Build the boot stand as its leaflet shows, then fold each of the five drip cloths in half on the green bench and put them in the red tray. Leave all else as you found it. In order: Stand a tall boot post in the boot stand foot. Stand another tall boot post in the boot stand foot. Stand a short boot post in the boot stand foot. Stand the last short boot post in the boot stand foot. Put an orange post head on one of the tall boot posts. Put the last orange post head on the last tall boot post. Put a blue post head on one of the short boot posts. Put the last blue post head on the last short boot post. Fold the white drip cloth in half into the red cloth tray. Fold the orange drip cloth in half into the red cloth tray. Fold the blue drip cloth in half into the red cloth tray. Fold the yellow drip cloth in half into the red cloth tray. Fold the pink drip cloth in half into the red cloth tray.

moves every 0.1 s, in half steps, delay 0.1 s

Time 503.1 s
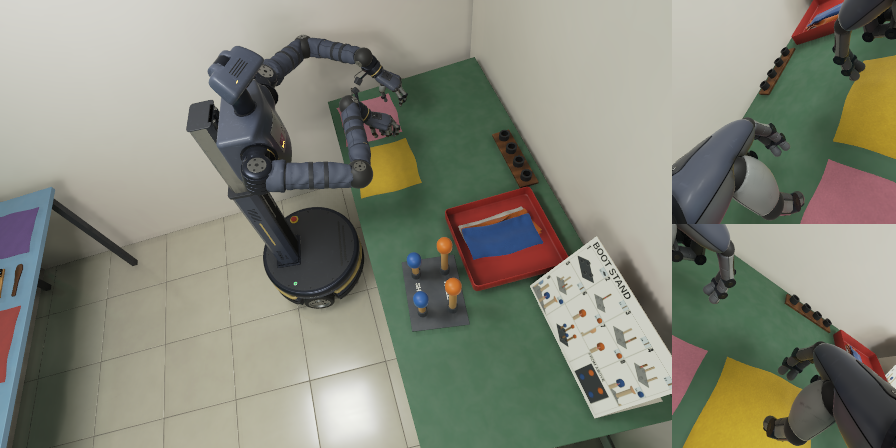C557 R482836548503600499600497498055t515511624i523582626m506582625r490541566l479539560e460791468 L492836591503600499410503544055t514488625i523418625m506418625r490460566l479461559e406795651

R497526445501486503500 L473524451499484502500
R498526444501484503500e490500430 L472526449501482503500
R498526442499484502500 L470526448501480503500
R498526444499484502500 L469526446501482503500
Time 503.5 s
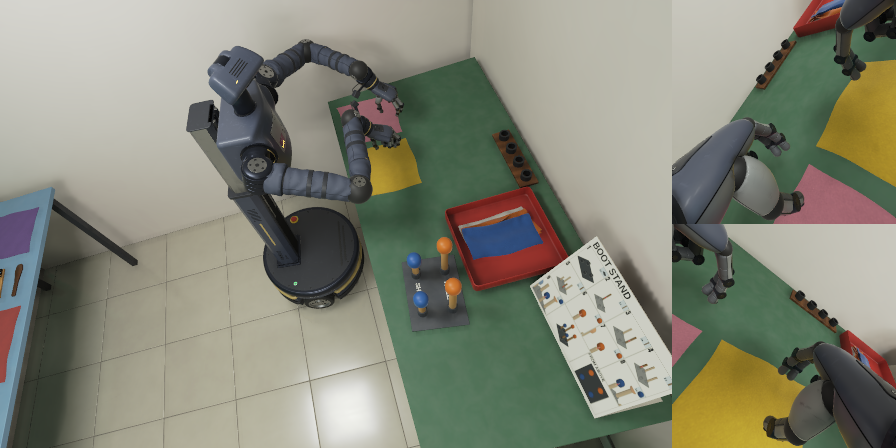C557 R481840538502600500600498507055t515511624i523582626m506582625r490541566l479539560e458793453 L488840583502600499406502535055t514488625i523418625m506418625r490460566l479461559e408800648

R498528444501484503500 L469526446499482502500
R498526444501484503500 L469528446499482502500
R497526445499482502500 L470528444501482503500
R497528445499482502500 L472528444501484503500
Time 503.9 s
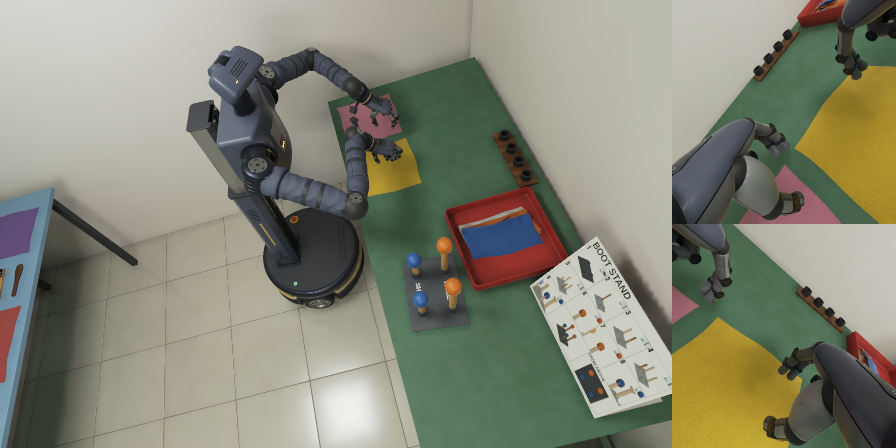C557 R481846526500600500598500519055t515511624i523582626m506582625r490541566l479539560e454794438 L481846571500600499402500522055t514488625i523418625m506418625r490460566l479461559e411808642

R498532448499484502500 L473532447501484503500
R499538452501486503500e470500448 L474536450499486502500
R498544465501488503500e477502464 L480544463500490500500
R498548478499492502500 L487550478500492500500
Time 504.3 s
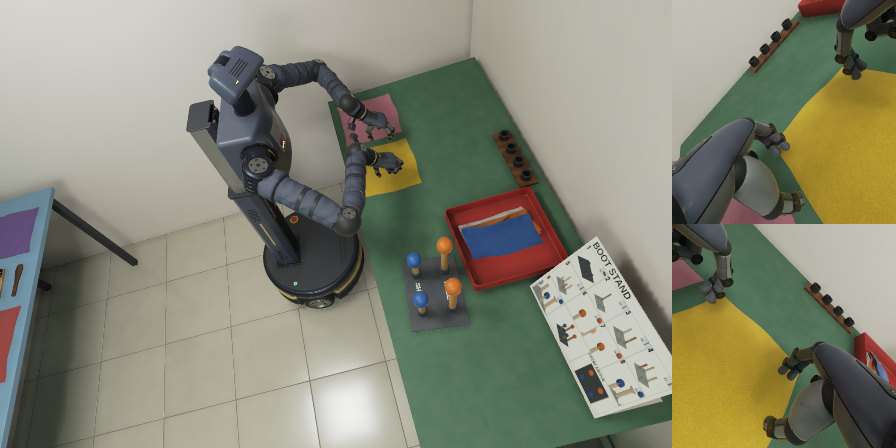C557 R480854513499600500594501533055t515511624i523582626m506582625r490541566l479539560e448794425 L474854558499600500400499508055t514488625i523418625m506418625r490460566l479461559e416816634

R499546491 L493548491e495516490
R501540498 L499540497
R500530500 L500530500
R498522499 L498522499
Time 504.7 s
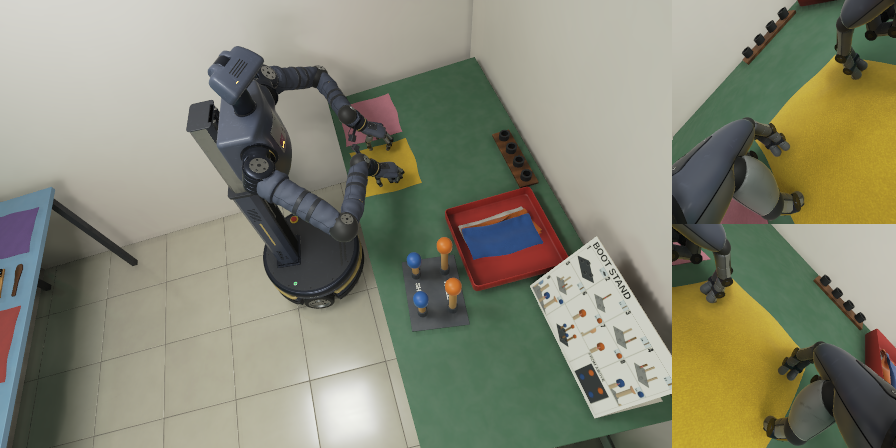C557 R480863510498600499593502536055t515511624i523582626m506582625r490541566l479539560e445797423 L473863555499600500400499505055t514488625i523418625m506418625r490460566l479461559e415821631

R500516500 L500514500
R500512500 L500510500
R500510500 L500510500
R500510500 L500510500
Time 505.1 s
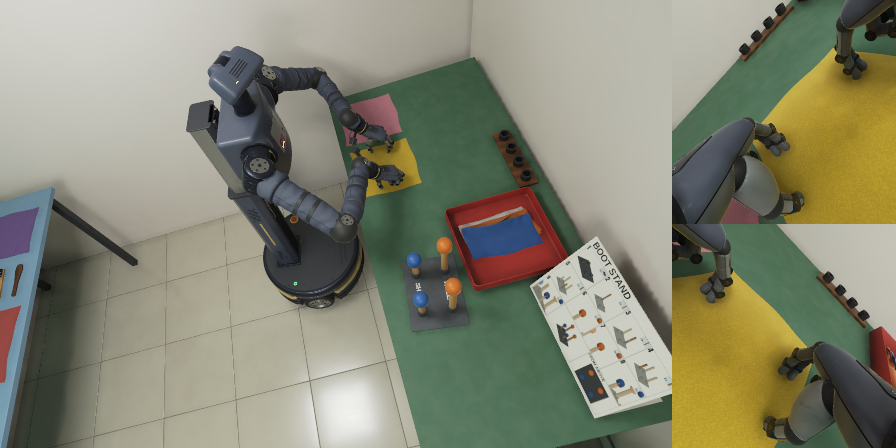C557 R480867510498600499593502536055t515511624i523581625m506582625r490541566l479539560e445800424 L473867555499600500400499505055t514488625i523418625m506418625r490460566l479461559e414822630

R498512499i501501500
L500510500t501501500
hold
Li501499500
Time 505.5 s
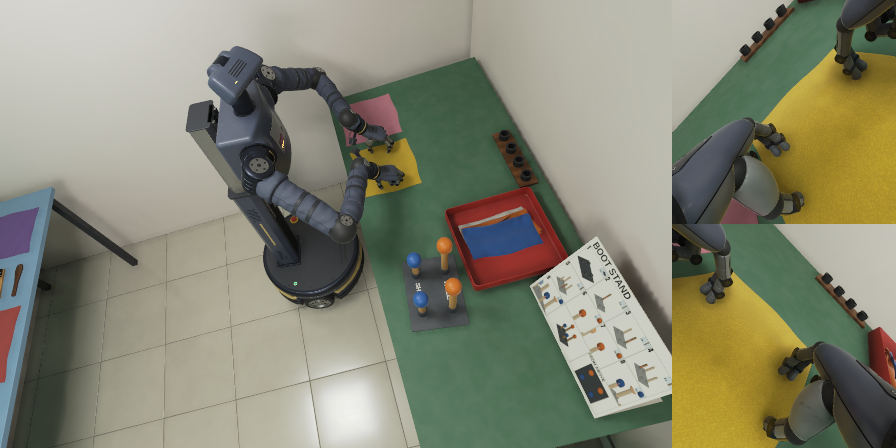C557 R480867510499600500593501536055t515511624i523581625m506581625r490541566l479539560e444800424 L473867555500600499400500505054t514488624i523419625m506418625r490460566l479461559e413822630

Rt500505500i501496500m500497501 Lt501495500i501504500m500503501
R500510500t500506500i500495500m500496501 L499508502i501505500m500504500
Li500505500
Rt500505500i500495500m500495500 L497506501t500495500i500505500m500505500
Ri500495500m500495500
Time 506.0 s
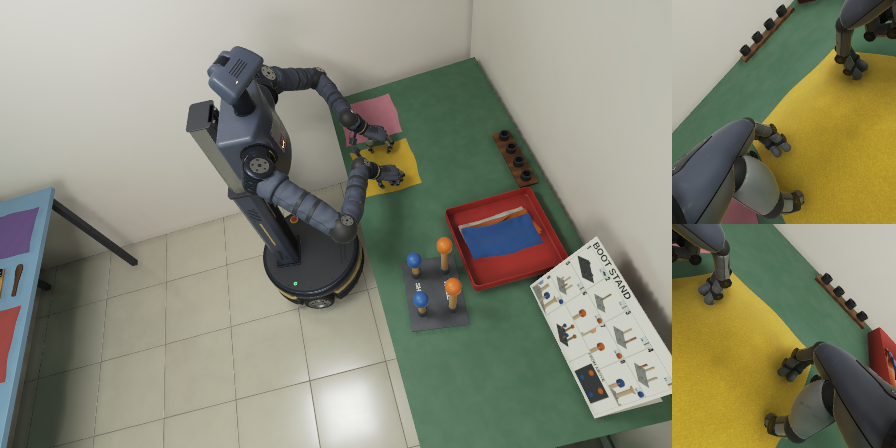C557 R481867511500600500593500536049t515515624i523579625m506579625r490541566l479539560e444800424 L473867555500600499400500505051t515486625i524421625m506420625r490460566l479461559e413822630

R494508498t500504500 Lt500495500i500505500m500505500
Rt500504500m500500501 L498508499t500496500i500505500
R494510498t500504500i500495500 Lt500496500i500505500m501500500
Rt500504500i500495500 Lt500495500i500505500m500499500
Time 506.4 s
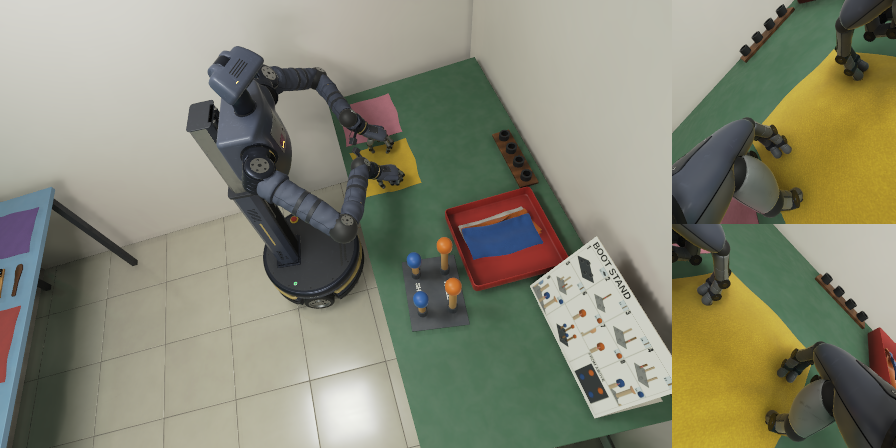C557 R481867511499600500593501536044t515518624i523577626m506579625r490541566l479539560e444800424 L473867555500600499400500505045t515484625i524424626m506422625r490460566l479461559e413822630

Rt500504500i500495500 L497508501i500501500m500499500
Rt500504500i500494500 Lt500494499
Rt500504500i500499500
Rt500504500 Lt500494499
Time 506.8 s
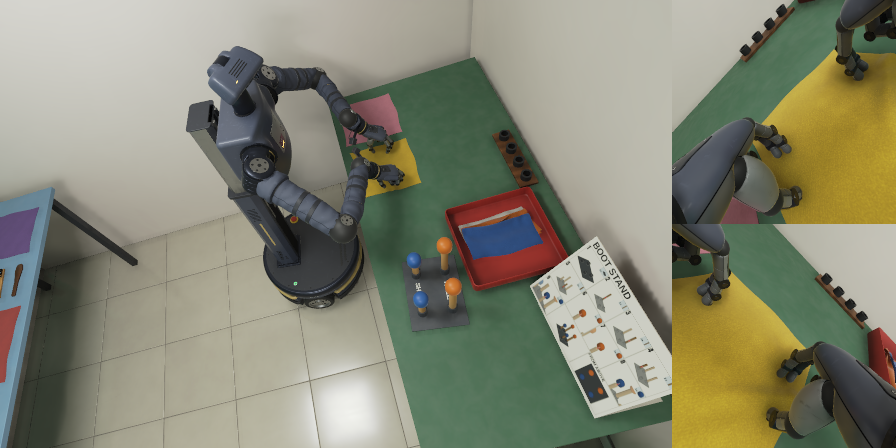C557 R481867511500600500593500536041t515521624i524577626m506579625r490541566l479539560e444800424 L473867555500600499400500505044t515481625i524423626m506421625r490460566l479461559e413822630

Rt500504500 Lt500496500
R496512499t500504500
Rt500504500m500499500 Lt500498500
Rt500505500 Lt500497500
R496510499m500499500 Lt500497500i500501500
Rt500506500 Lt500497500
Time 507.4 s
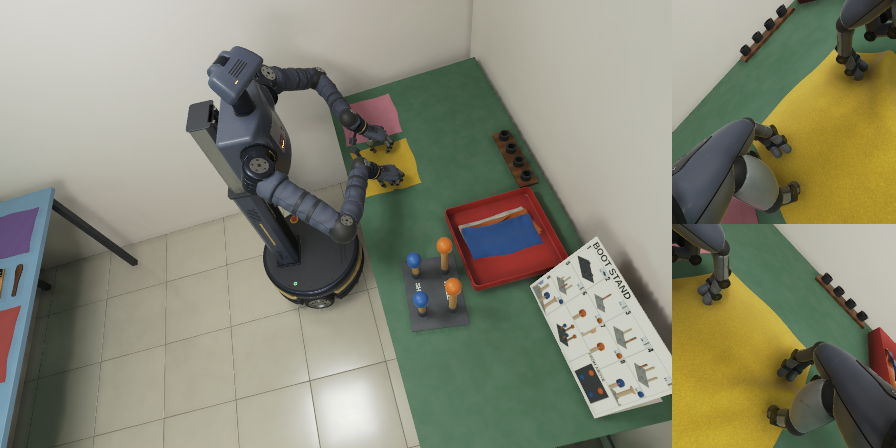C557 R480867511499600500593501536039t515524625i523578626m506580625r490541566l479539560e444800424 L473867555500600499400500505038t515475624i524423626m506421625r490460566l479461559e413822630

Rt500507499i500498499 Lt500497500
R498510499t500503499 Lt500497500
Rt500510497i500495499m500495499r500500499l500500499 Lt500497500
Rt501516495i500493499m500492498r500500497l500500497 Lt500496500
Rt501518495i499492499m500490498l501500497
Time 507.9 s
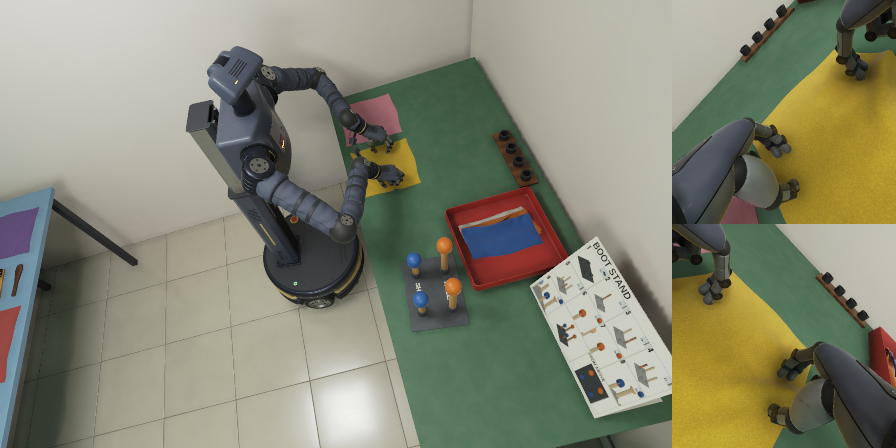C557 R480867511499600500593501536035t515527625i523575625m506580625r490541565l479539559e444800424 L473867555500600499400500505036t515473625i524423626m506421625r490460566l479461559e413822630

Rr500500497 Lt500495500
Ri499493499r500500497l501501498 L500508500501500503500
Rt500503499i500492499m500497500l501500498 Lt500499499
R496510499i500492499r500500497l500500498 Lt501492497i499505499m500504499r500500499l500500499
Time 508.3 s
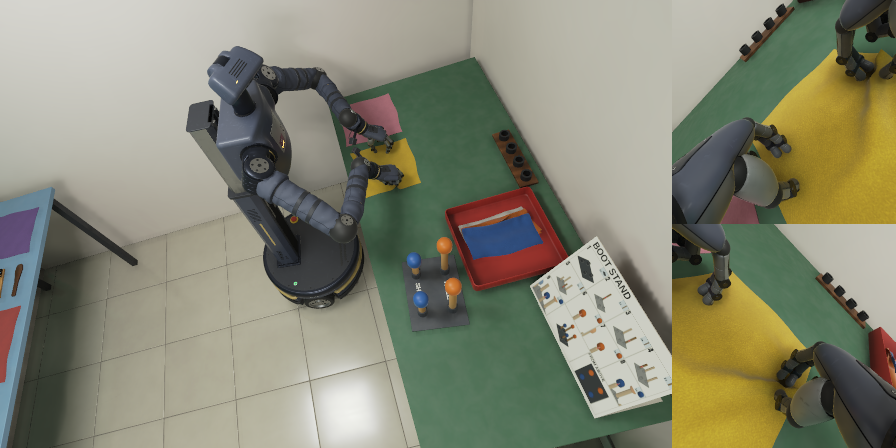C557 R480867511499600500593501536013t516544620i523573625m506571623r490540562l479539557e444800424 L473867555499600499400499505035t515472625i524423626m506421625r490460566l479461559e413822630

Rt500502500i500491499m500497500l500500498 L499508502t501485496i499509499m500507499r500500497l500500498
Rt500502500r500501497l500500498 Lt502483494i499510498m500509498l501500497
R494510498t500502500i499491499m500498500l500501498 Lt501488496r500500497
R500500500500500500500t500503500m500498500r500501498l500501498 L500500500500500500500t499508503i500499500m500501501r500500502l500500502
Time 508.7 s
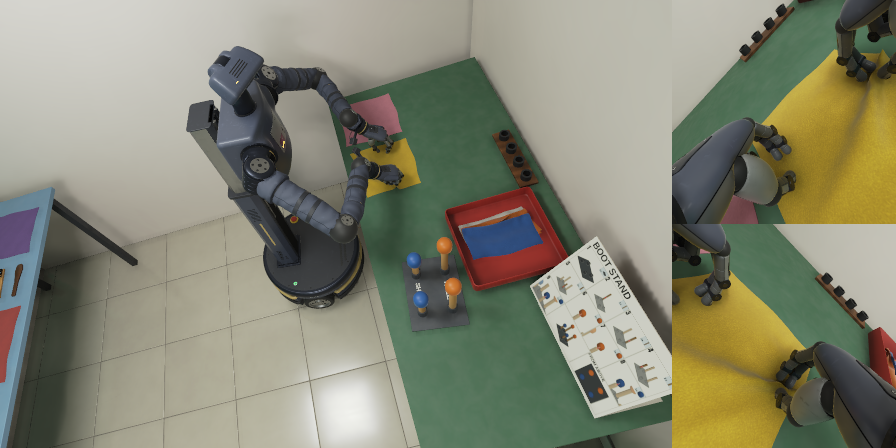C557 R481867511499600500593501536008t516546620i524571625m506568623r490541559l479540554e444800424 L473867555499600499400499505018t516460621i524426625m506427624r490460564l479461558e414822630

Ri499491499m500498500 Lt498511505m500501502
Rt500503499i500494499m500497499r499501499l500501499 Lt499509504m500502502
Rt500504498i500496499m500496499l500501499 Lt500501501m500504500
Ri500495499 Lt500497500m500505500
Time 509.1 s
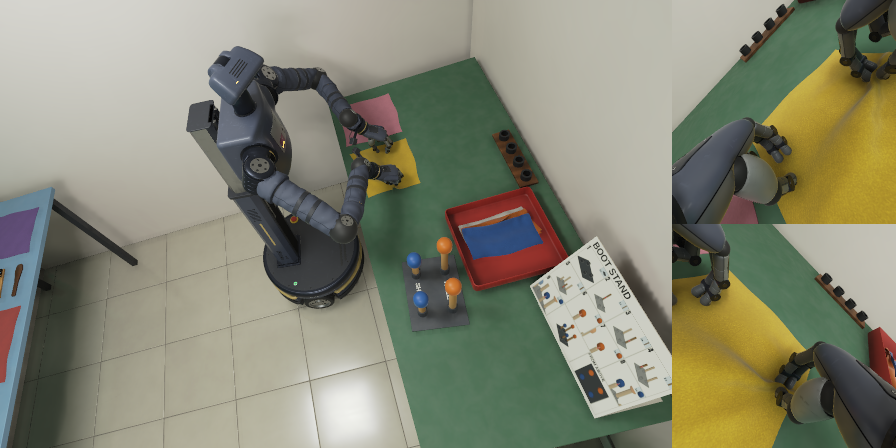C557 R481867511500600500593500536003t516548620i523564624m506566623r490542557l478541552e444800424 L473867555500600499400500505023t515465624i524426625m506429625r490460566l479461559e413822630

Rr500501499 Lm500505500
Rt500505499 Lt500497500m500504500
Lt500499500i500503500m500502500
Rm500497500 L500498500t500518500i500501500m500490500
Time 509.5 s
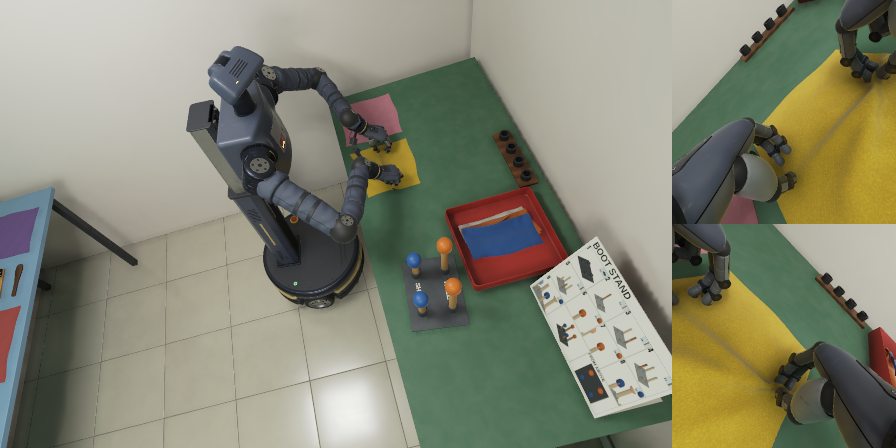C557 R481867511499600500593501536002t516547620i523563624m506565623r490543556l478542551e444800424 L473867555499600499400499505018t515463624i524425625m506435625r490460566l479461559e413822630

Rt500506498i499496499 L498494499501500498500t500524500i500496500m500482499
Ri499496499m500496499 L498492499i500494500m500484500
Rt500506497i500495499 L496492500503500499500m500493500
Rt500507497i500495499 L496492500m500500501
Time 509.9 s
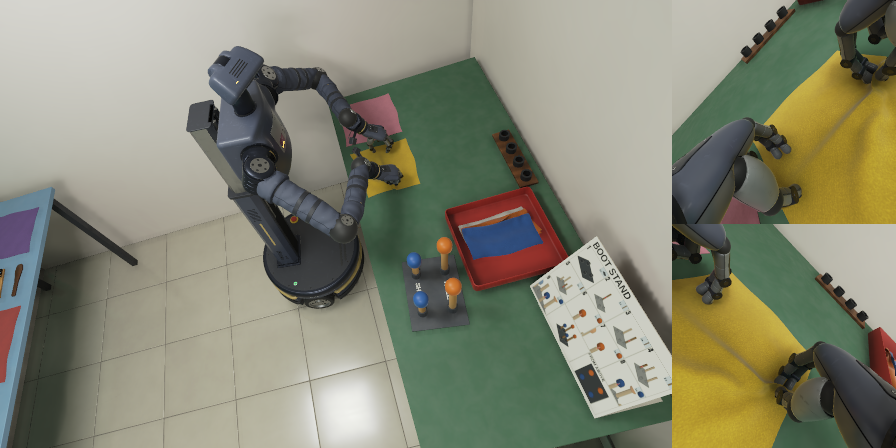C557 R481867511499600500593501536000t516548621i523562624m506565624r490543556l478542551e444800424 L473866555500600500400500505046t515482624i524423625m506420625r490460566l479461559e414822630

Rm500496499 Lm500502500
L498498499
hold
L498500499
L498502499
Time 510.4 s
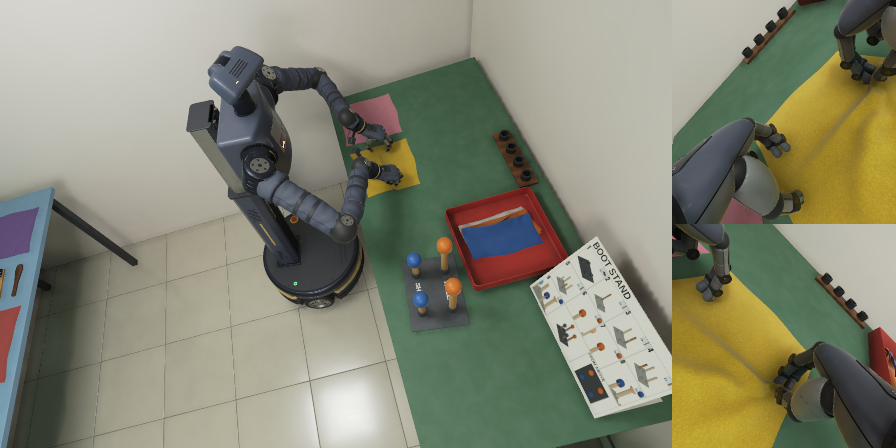C557 R481867511499600500593500536000t517548621i523562624m506564624r490543556l478542551e444800424 L472865555500600501400500505051t515486624i524421625m506420625r490460566l479461559e414822630

hold
hold
hold
L500506500
L498510499499500497500
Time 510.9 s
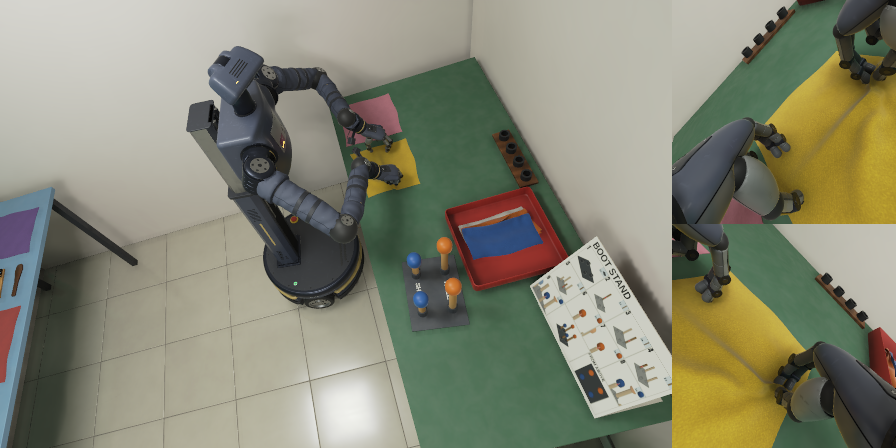C557 R481867511499600500593500536000t517548621i523562624m506564624r490543556l478542551e444800424 L472865555500600501400500505051t515486624i524421625m506421625r490460566l479461559e414822630

L498510499
L500510500
L500508500
L500508500
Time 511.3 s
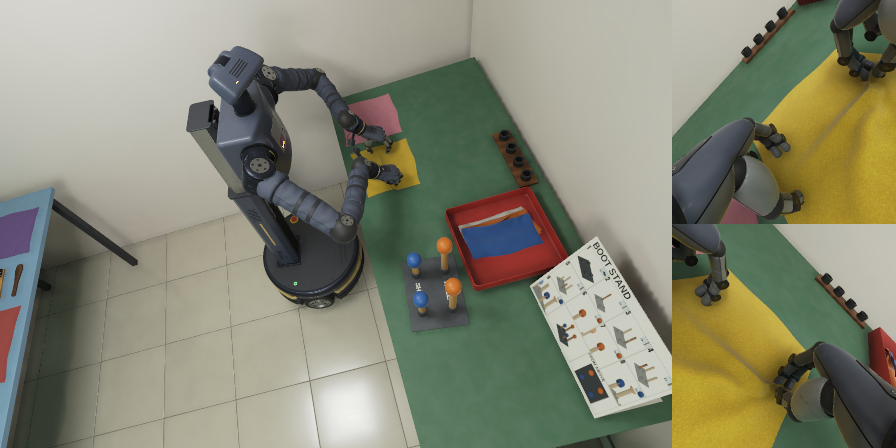C557 R481867511499600500593500536000t517548621i523562624m506564624r490543556l478542551e444800424 L472867555502600500400502505051t515487624i524421625m506421625r490460566l479461559e413823630

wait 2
Lt501496500i500504500m500504500
Lt501495500i500505500m500505500
hold
Li500505500m500505500
